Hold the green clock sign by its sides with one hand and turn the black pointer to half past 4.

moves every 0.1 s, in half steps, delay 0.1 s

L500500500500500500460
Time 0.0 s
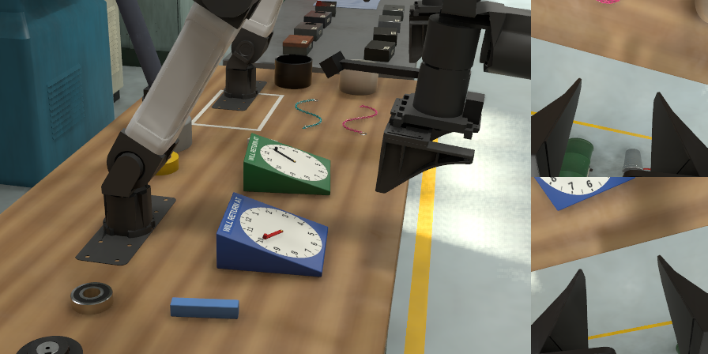C524 R538598463498600501522499598075 L572598607499600499523501597075

R488502511500492500500 L493500490499496501460
R471506527499480499500 L484502474496488504460
R444508552499460496500 L472504452490478510464
R425506575497442491500 L456506429487472515500
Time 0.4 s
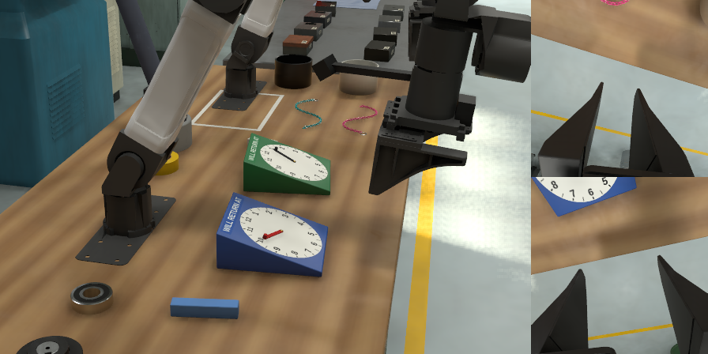C524 R535599467497600501514499599075 L571599605498600498518503598022

R421506585496430490500 L446504413487468518500
R422510584496426490500 L439502409488468519500
R431512575497426491500 L437498409488468519500
R435512571496426493500 L434496409489470521500
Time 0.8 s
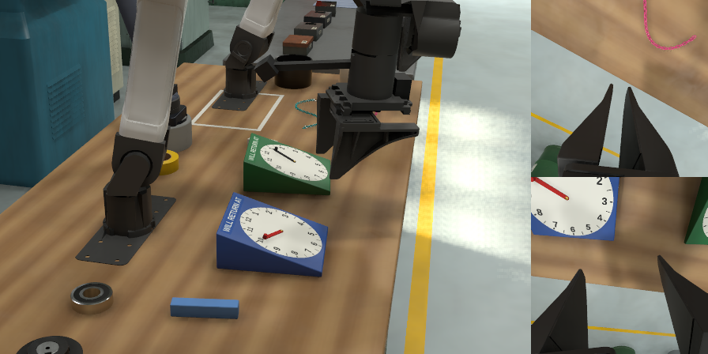C524 R521601483502600501471500596075 L562600589488599488497511599015

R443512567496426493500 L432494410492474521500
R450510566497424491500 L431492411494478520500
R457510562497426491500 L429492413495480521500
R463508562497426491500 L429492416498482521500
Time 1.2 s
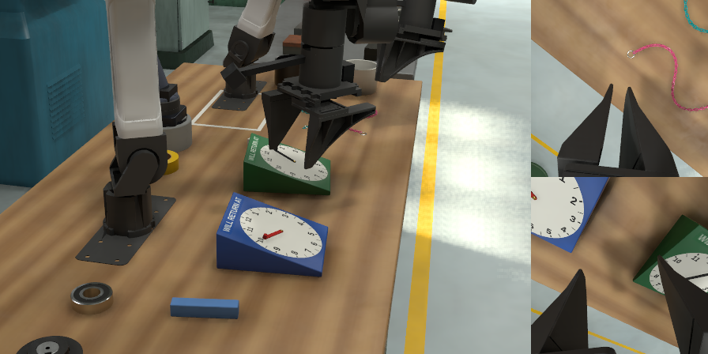C524 R510603496506600502431503572075 L550600573477596482480514597015

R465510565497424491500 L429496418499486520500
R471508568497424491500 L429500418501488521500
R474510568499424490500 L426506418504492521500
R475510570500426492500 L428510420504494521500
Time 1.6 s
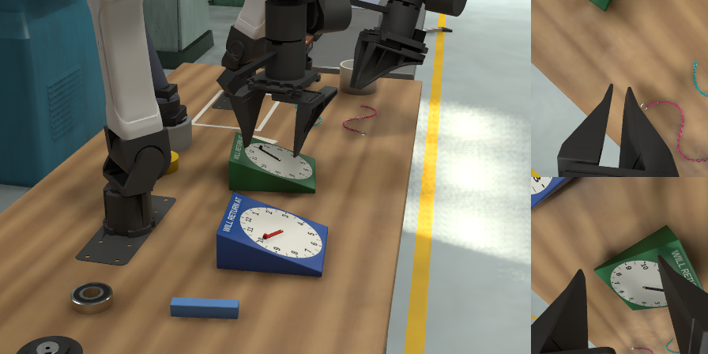C524 R504604509509600504406507532075 L538599558467592479470511595015

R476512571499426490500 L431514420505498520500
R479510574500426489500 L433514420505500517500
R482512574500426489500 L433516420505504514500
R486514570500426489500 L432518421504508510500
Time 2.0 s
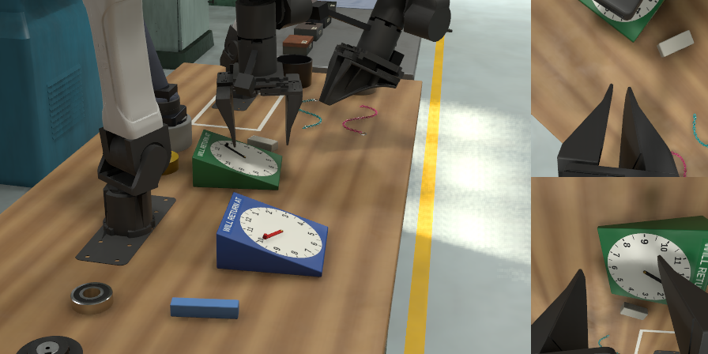C524 R500606523511599510402512486075 L525601545456588483469503595015

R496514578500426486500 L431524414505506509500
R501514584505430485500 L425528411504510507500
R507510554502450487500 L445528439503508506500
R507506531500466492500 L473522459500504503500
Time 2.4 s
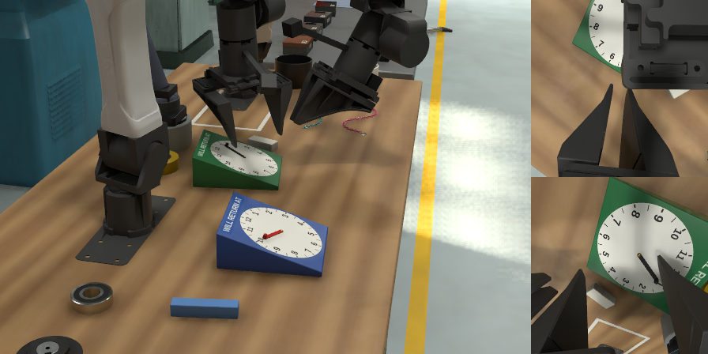C524 R498608535513598515418519447075 L513605534451586490477498597015

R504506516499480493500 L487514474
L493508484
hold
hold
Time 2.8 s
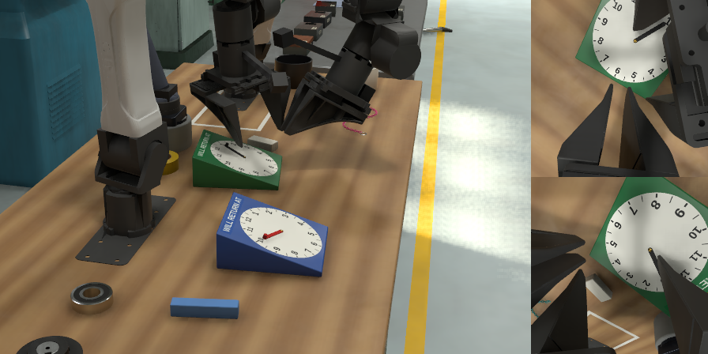C524 R499608538514597517425522438075 L511607531451586490478499598015

R500504497499500499500 L496504493500500503500
R491492487499510499500 L492500494498502504500
R477478472501524499500 L486496494497502506500
R458460455506544497500 L477492496494506508500
R444452440510558493500 L469490499494508511500
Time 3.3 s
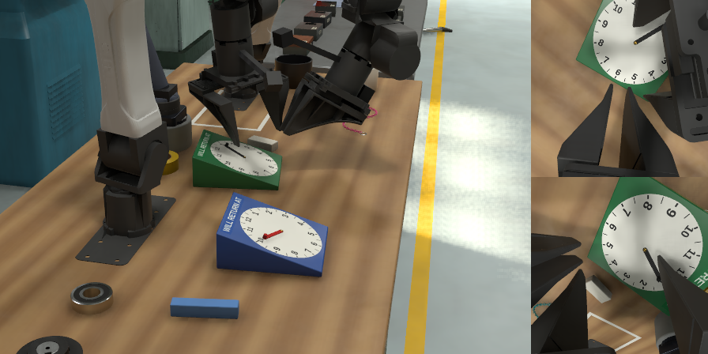C524 R498607537515597516422522441075 L510607530450586490479498598015

R437458436513564493500 L463488504494510511500
R436472437516566493500 L460486510495510510500
R441488446520566495500 L460484513495510510500
R445502453523564495500 L461482514493510510500
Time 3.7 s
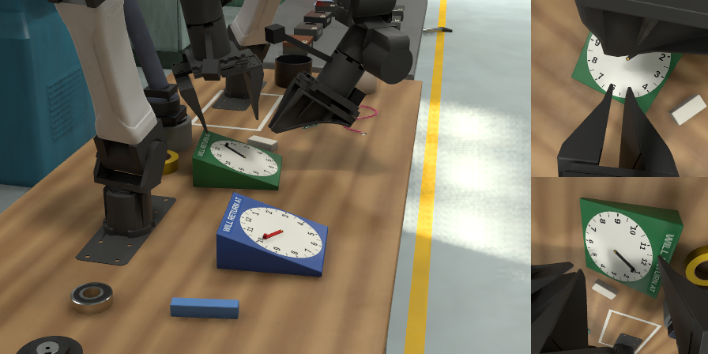C524 R488599527524596517407528475075 L506606530445583490483500599015

R456514465524564497500 L463482513493508507500
R463524475524562497500 L463486513493508507500
R474530486527564497500 L464494512493508504500
R480534497528560495500 L466502513494508505500
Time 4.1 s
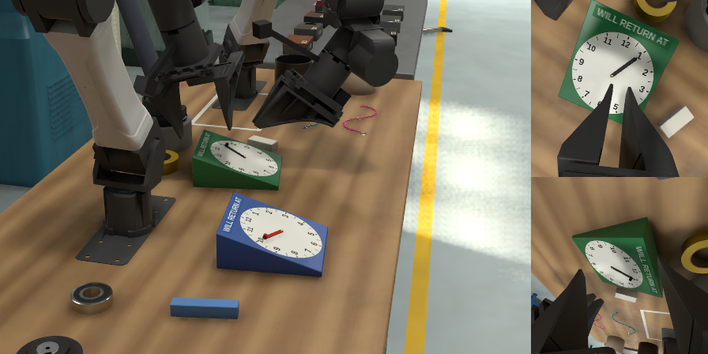C524 R478600519535592519408529525075 L499605533440580492489502599015

R479546504532568503500 L471506510494508503500
R467564509539576513500 L477508508
R497502503500498503500 L506496497500498500500
hold
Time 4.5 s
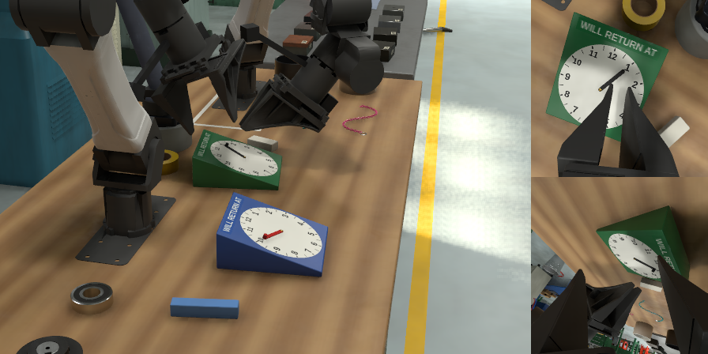C524 R481596518551584519417541538075 L494607535439579493493503600015

hold
hold
hold
R496508507511514509493 L506496500497496506500
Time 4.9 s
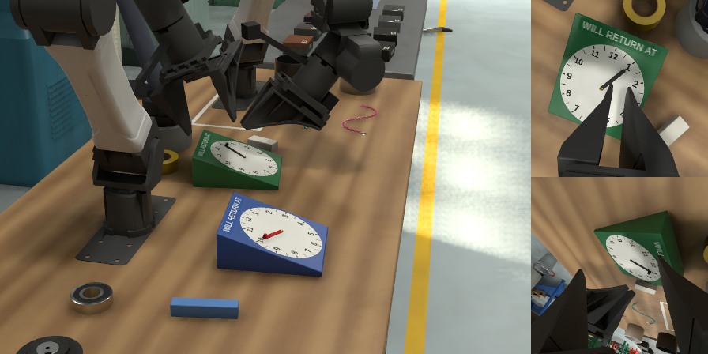C524 R481596517548586519414541530075 L495606535439579493491502600015

R501506504512520513500 L510494505495492513500
R506504503518536519500 L514492509492488521500
R508502503525552523500 L517490512488484525500
R511498506530564529500 L514488512485482525500
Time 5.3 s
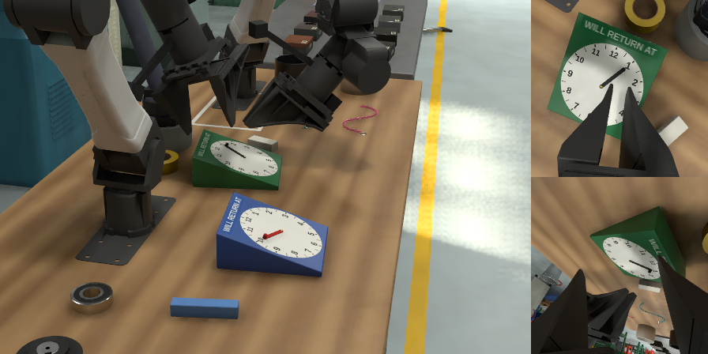C524 R481597518544588519416533544075 L497605535434574489487503599015

R514498509531572531500 L512484510484482521500
R517502506530578532500 L508482509483486514500
R518506502526578533500 L505484509484488507500
R521512496520576536500 L497488508490492498500
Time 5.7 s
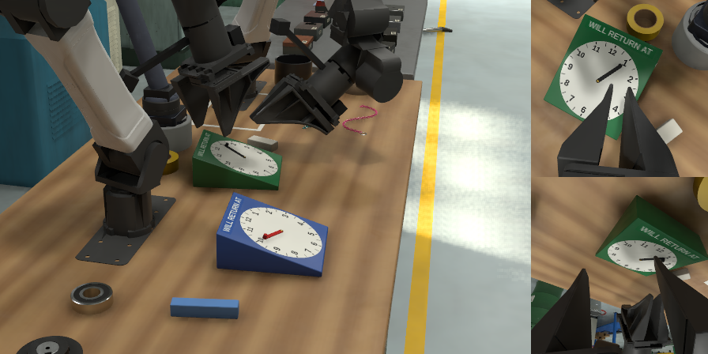C524 R483598517534592517440508580068 L499605538426564477476508597015

R526516492514570539500 L491492505497496491500
R527524488511566541500 L489494502502498482500
R530526485510562546500 L482500501507500475500
R532526487511560547500 L476502501512498469500
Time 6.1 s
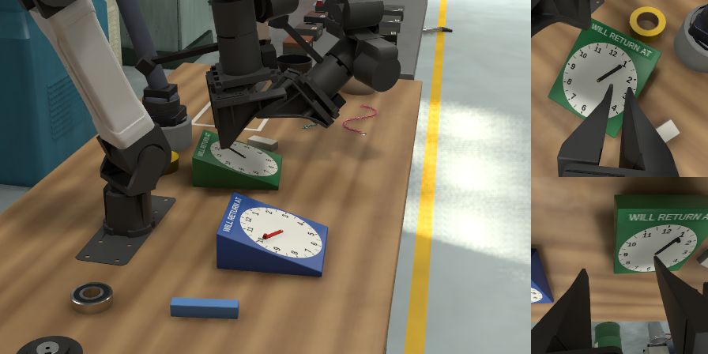C524 R487603515517597514483489598068 L498604539430566473473511596015

R536528491513562549500 L476504498515496467500
R537528493515562549500 L482502498519490468500
R540526496517562547500 L486502497522484471500
R541522500515562546500 L487504495526476478500
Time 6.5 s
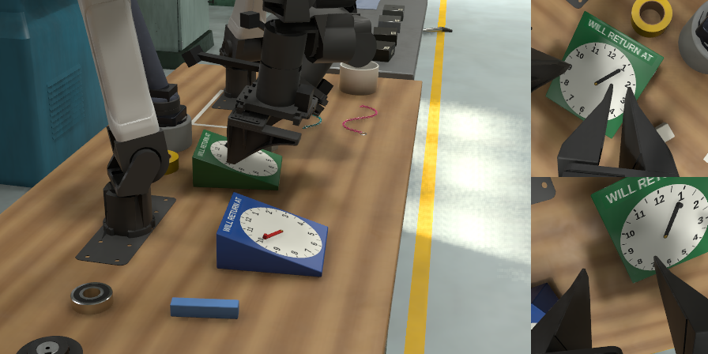C524 R492608513496598518519483597068 L495604538443579477473509596015

R541518503514562547500 L489506494530470485500
R535514505511558544500 L492508491531466493500
R528512507509552541500 L495506491530466500500
R517506506505538531500 L498502489523472501500
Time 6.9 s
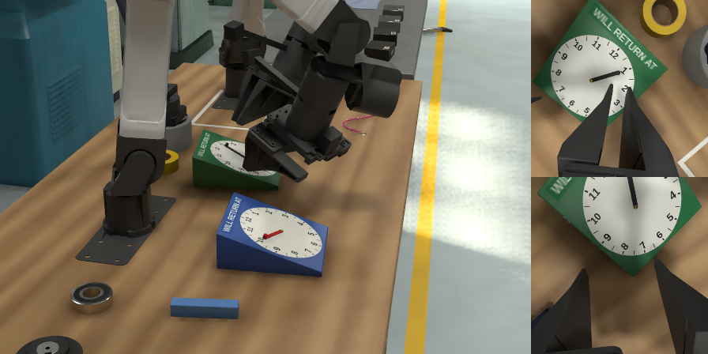C524 R500613513476591534562487577068 L492607537456589486456492589015

R511504503502526523500 L497506491518480502500
L497508494511488500500
hold
hold
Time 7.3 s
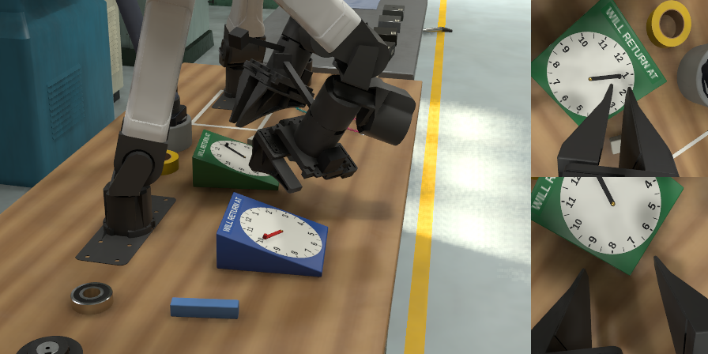C524 R502614514470587540575496566068 L492607536457589489444483581015

R503496503 L499506499503500500500
R503500503
R498520504499504501500 L499512499
R493540507494506500500 L496518498504500499500
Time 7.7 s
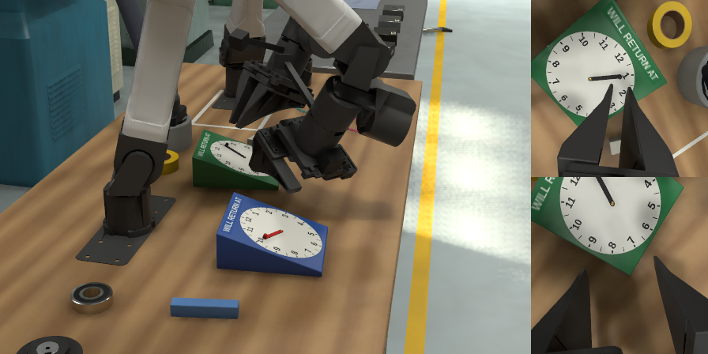C524 R502615514470587540576497565068 L492607536456589489443482580015

R493554507492502497500 L493526498
R494554505492494497497 L489530500506500497500
R496544504493494498496 L490532501
R493532504 L490534504
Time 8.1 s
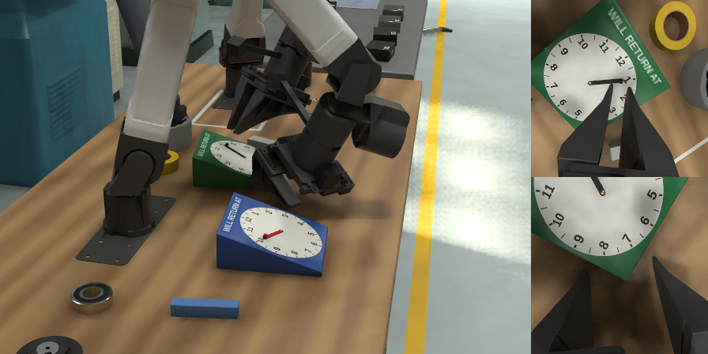C524 R502623515473589537576496565064 L491610535457590490443482580015

R490522504497500503497 L493532504504500499500
R489522505 L493530504
R487522504496500504497 L494526503
L494522503
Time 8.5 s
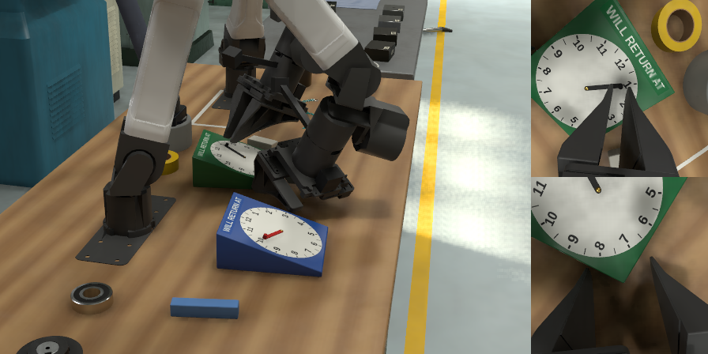C524 R503624516474589537576495565057 L490613535458590491443482580015

R484522501496498504497 L494520503
hold
R484522501496498504497
hold
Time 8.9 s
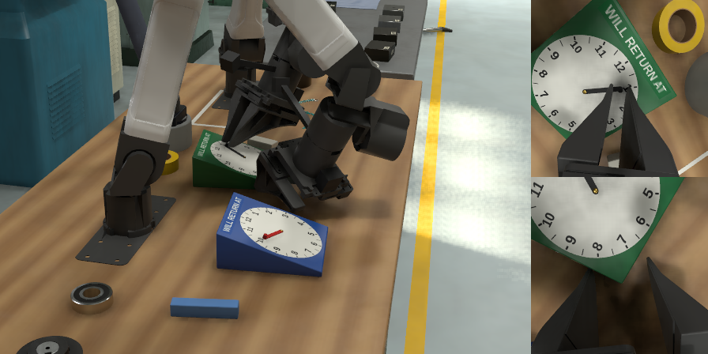C524 R503624516474589537576495565054 L489615535458590491443482580015

R483522499494498505497
hold
hold
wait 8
R483522499494498505497
